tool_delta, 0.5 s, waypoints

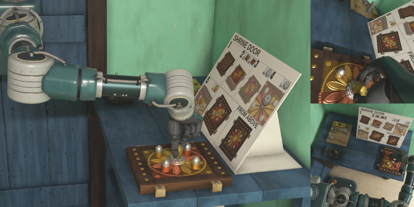R 75 589 1179, -1 100 -1, 28 1 96, 21, tips 15 27 124, 24 64 125, 6 64 125, -9 40 58, -21 40 53. Base. Camera 653, 1 37 93, 100 -3 0

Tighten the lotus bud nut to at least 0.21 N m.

R500500500498500609485t503520494i498490497m500491497r499502498l500501498 B500500500
